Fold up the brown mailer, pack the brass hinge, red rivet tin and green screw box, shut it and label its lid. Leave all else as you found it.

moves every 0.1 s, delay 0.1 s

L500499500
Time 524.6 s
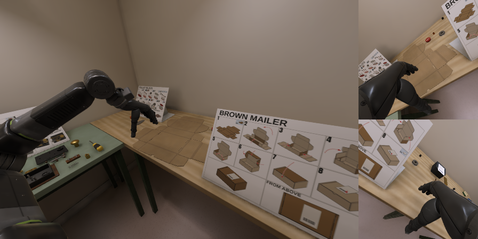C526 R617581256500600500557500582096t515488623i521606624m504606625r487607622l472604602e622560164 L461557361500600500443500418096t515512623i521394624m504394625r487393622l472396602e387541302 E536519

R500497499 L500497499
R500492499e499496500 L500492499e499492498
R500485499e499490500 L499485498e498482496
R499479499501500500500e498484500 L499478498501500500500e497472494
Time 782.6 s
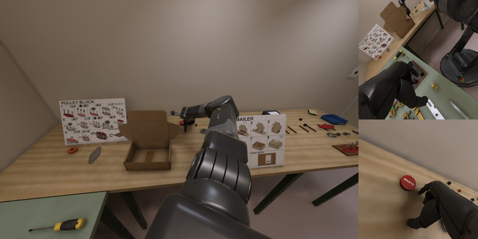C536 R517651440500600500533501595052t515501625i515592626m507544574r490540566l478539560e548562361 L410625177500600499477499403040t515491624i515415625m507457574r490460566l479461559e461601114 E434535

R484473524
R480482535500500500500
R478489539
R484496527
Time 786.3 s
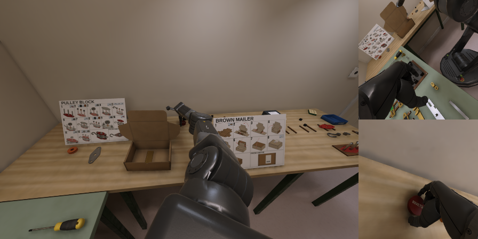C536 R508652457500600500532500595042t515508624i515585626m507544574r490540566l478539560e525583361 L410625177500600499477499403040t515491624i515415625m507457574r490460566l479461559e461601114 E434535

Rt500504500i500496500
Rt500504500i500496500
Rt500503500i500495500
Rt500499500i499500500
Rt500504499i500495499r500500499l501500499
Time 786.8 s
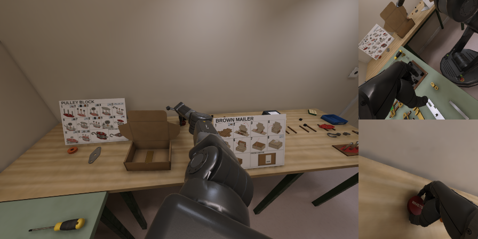C536 R508652457500600500532500595034t515513625i515580626m507544574r490540566l478539560e525583361 L410625177500600499477499403040t515491624i515415625m507457574r490460566l479461559e461601114 E434535

Rt501511499i501490499m500500497r500500497l501500497
Rt501515498i502486498
Ri501487498m500500497r500500497l501500497
Rt501516498i501485498m500500497r500500497l500500498
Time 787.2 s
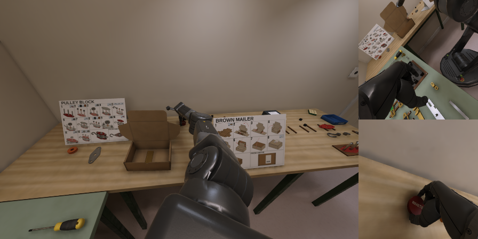C536 R508652457500600500532500595033t515514624i516578625m507544572r490540564l479539557e525583361 L410625177500600499477499403040t515491624i515415625m507457574r490460566l479461559e461601114 E434535

Rm500500497r500500497l500500498
Rm500500497r500500497l500500498
Rm500500497r500500497l500501498
hold
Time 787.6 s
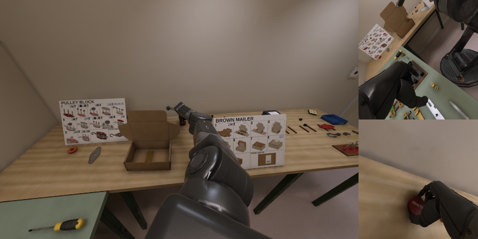C536 R508652457500600500532500595032t515514624i515578625m507544568r490540560l479539555e525583361 L410625177500600499477499403040t515491624i515415625m507457574r490460566l479461559e461601114 E434535

R499497499t500515498m500500497r500501498l500501498
R499493499
R499484499
R499466500m500501498r499501499l500501499
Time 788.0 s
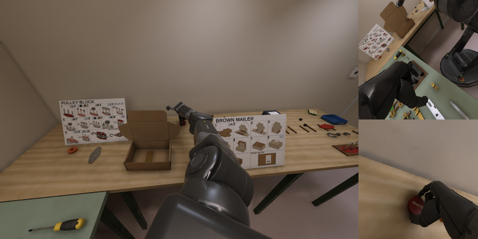C536 R508651457500600500532500595032t515514624i515578625m507544565r491541558l479541552e526582361 L411625177500600499477499403040t515491624i515415625m507457574r490460566l479461559e461601114 E434535

R499448499
R499437498
R499434495t501515498r500501499
R499433487
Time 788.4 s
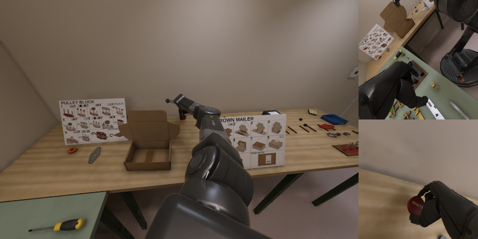C536 R507634457500600500532500595033t515514624i515578625m507545563r490541557l478542552e534574362 L410625177500600499477499403040t515491624i515415625m507457574r490460566l479461559e461601114 E434535

R500431480
R501432474
R501432473
R501432472
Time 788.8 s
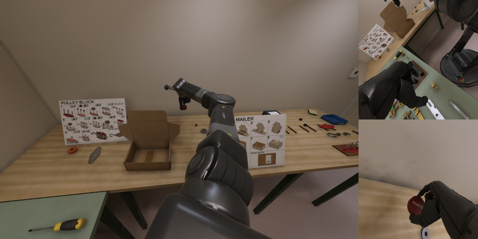C536 R508607450500600501532500595033t515514624i515578625m507545563r490542556l478542551e546559361 L410625177500600499477499403040t515491624i515415625m507457574r490460566l479461559e461601114 E434535

R500431471
R499431470
R497435467499498500500
R491447457499495500500
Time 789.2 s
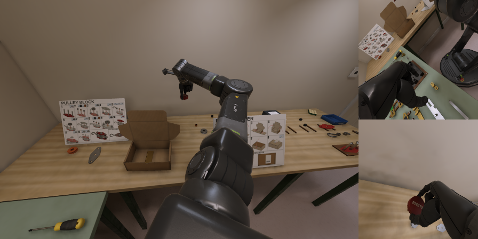C536 R508580439500600500532500595033t515514624i515578625m507545563r490542556l478542551e554544358 L410625177500600499477499403040t515491624i515415625m507457574r490460566l479461559e461601114 E434535

R484461446500492500500
R478481437500489500500
R474497433499486500500
R472507432499485500500
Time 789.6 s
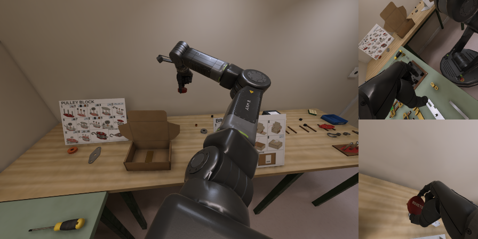C536 R504564419500600501523499597033t515514624i515578625m507545563r490542556l478542551e562535351 L410625177500600499477499403040t515491624i515415625m507457574r490460566l479461559e461601114 E434535

R471509432499485500500
R471508432499485500500
R470508432498485501500
R469509433498485501500
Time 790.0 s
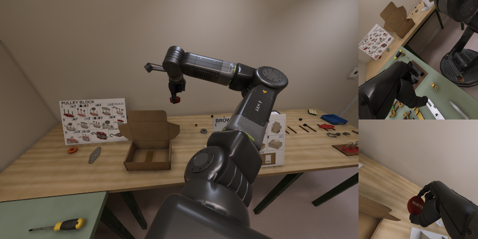C536 R494567392501600501503499600033t515514624i515578625m507545563r490542556l478542551e568533346 L410625177500600499477499403040t515491624i515415625m507457574r490460566l479461559e460601115 E434535

R468512434499485500500
R464518439499485500500
R460527448499486500500
R457537467498489500500
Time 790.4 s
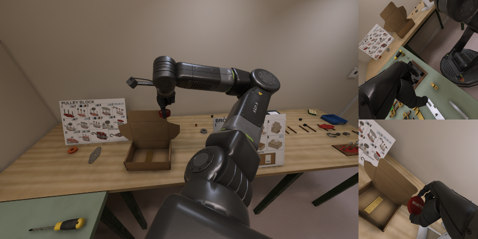C536 R482572366501600502483499598033t515514624i515578625m507545563r490542556l478542551e563537351 L410625178500600499477500403040t515491624i515415625m507457574r490460566l479461559e460601115 E434535

R457544484498493501500e444574531
R457550500498496501500e451567517
R458553511e463551506
R459556517
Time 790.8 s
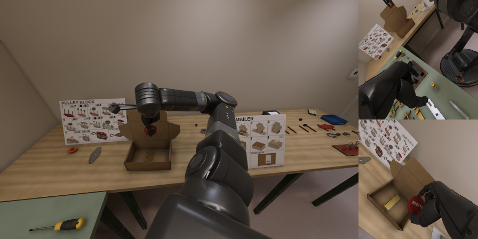C536 R466589357500600500472500596033t515514624i515578625m507545563r490542556l478542551e543562363 L410625177500600499477499403040t515491624i515415625m507457574r490460566l479461559e461601115 E434535

R459557520
R459556521
R460556522
R471541516
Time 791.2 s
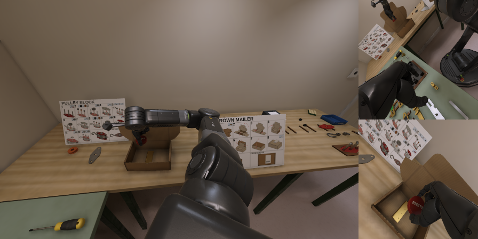C536 R450612364501600499471501596033t515514624i515578625m507545563r490542556l478542551e531580362 L410625177500600499477500403040t515491624i515415625m507457574r490460566l479461559e461601115 E434535

R486521509
hold
hold
R500498500501500500500
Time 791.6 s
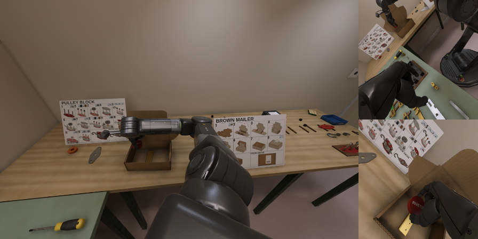C536 R442623368500600499471501596033t515514624i515578625m507545563r490542556l478542551e527586360 L411625177500600499477500403040t515491624i515415625m507457574r490460566l479461559e461601115 E434535

hold
hold
hold
hold
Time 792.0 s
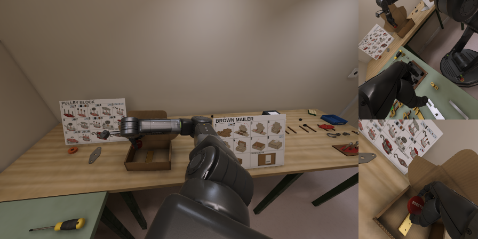C536 R442622368500600500471500596033t515514624i515578625m507545563r490542556l478542551e526586360 L411625177500600499477500403040t515491624i515415625m507457574r490460566l479461559e461601115 E434535

R500499501
hold
R500500501
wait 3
R500516500
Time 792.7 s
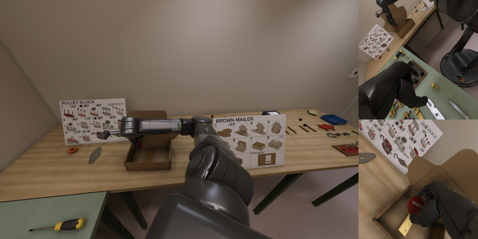C536 R442623368500600500471500596033t515514624i515578625m507545563r490542556l478542551e526586360 L411625177500600499477500403040t515491624i515415625m507457574r490460566l479461559e461601115 E434535

R500533500
R500545500
R499544501e503511495
R499544500
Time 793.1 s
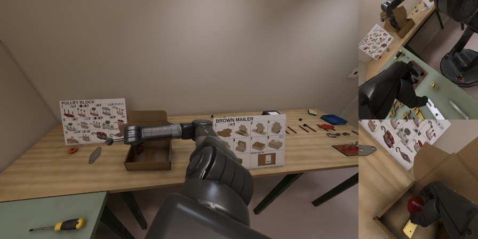C536 R442636368500600500471500596033t515514624i515578625m507545563r490542556l478542551e528590359 L411625177500600499477500403040t515491624i515415625m507457574r490460566l479461559e461601115 E434535

R500540500
R500531500
R500517500
hold
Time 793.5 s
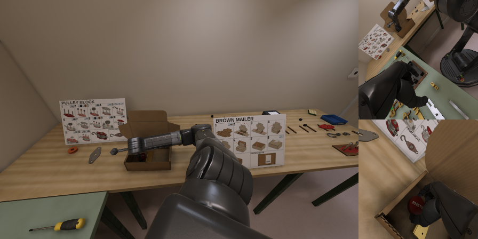C536 R443650368501600500471500596033t515514624i515578625m507545563r490542556l478542551e528594356 L411625177500600499477500403040t515491624i515415625m507457574r490460566l479461559e461601115 E434535

R499501500
R499499500
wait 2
Rt501508499i500492499
Rt500501500i500499500
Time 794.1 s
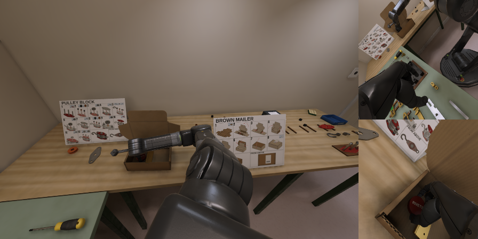C536 R442651368500600500471500596033t515514624i515578625m507545563r490542556l478542551e528595356 L411625177500600499477500403040t515491624i515415625m507457574r490460566l479461559e461601115 E434535

Rt500499500i500501500
Rt500499500i501502500
Rt500498500i500502500
Rt500497500i500502500
Rt500493500i500507500m500499504r500500503l500499501
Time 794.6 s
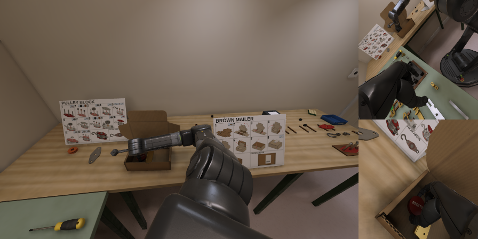C536 R442651368500600500471500596037t515512624i515581625m507545563r490542556l478542551e528595356 L411625177500600499477500403040t515491624i515415625m507457574r490460566l479461559e461601115 E434535

Rt500495500i500506500m500500506r500499504l501497503
Rm500500506r500497505l501498505
Rm500500506r500499505
R500487500m500499505r500500504l500500502
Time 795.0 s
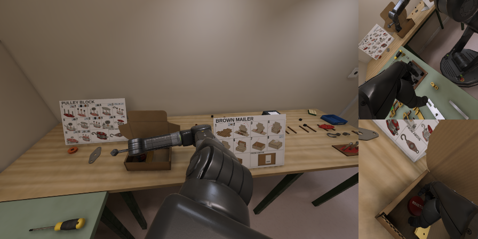C536 R442651368500600500471500596045t515506624i515587625m507545569r490540561l479539555e528595356 L411625177500600499477500403040t515491624i515415625m507457574r490460566l479461559e461601115 E434535

R499465500m500499504r500501503l500500502
R499446501r500500502
R499439501r500500502l500500502
R507440500500497499500l500500502
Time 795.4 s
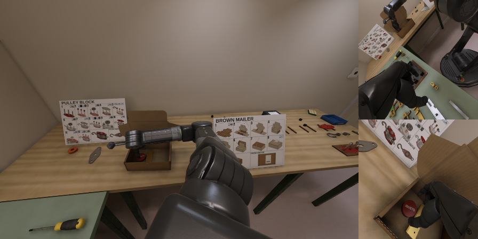C536 R442636368500600500471500596045t515506624i515587625m507543574r490541565l478539558e528591358 L411625177500600499477500403040t515491624i515415625m507457574r490460566l479461559e461601115 E434535

R519440501501491498500e520461512
R531445502502486497500e538445511
R537452503502483497500e549432505
R538458502502483497500
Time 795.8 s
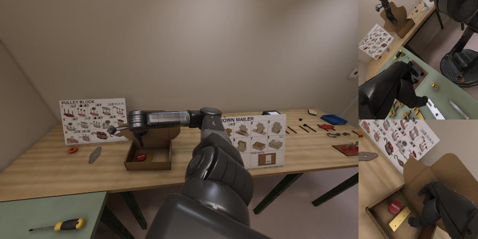C536 R451613369502600503459498591045t515506624i515587625m507543574r490541566l478539559e535576362 L411625177501600499477500403040t515491624i515415625m507457574r490460566l479461559e461601115 E434535

R538458501502482496500e551405484
R538458501503482496500e550408470
R541456502503482497500e550419455
R545452503502480497500e553433442
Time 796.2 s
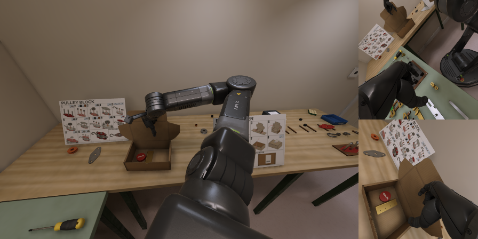C536 R467597370506599508437497578045t515506624i515587625m507543574r490541566l478539559e555542357 L411625177500600499477500403040t515491624i515415625m507457574r490460566l479461559e461601115 E434535

R548448503502479496500e552450435
R549447504503478496500e548473437
R550447504504478496500e544496444
R549447503503477495500e538514457
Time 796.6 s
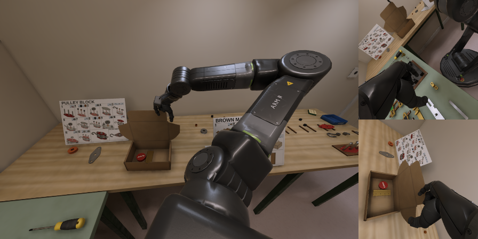C536 R486576371507599515418498556045t515506624i515587625m507543574r490541566l478539559e575521333 L410625178500600500477500403040t515491624i515415625m507457574r490460566l479461559e461601115 E434535

R540457502502481496500e526519473
R522476501501488497500
hold
hold
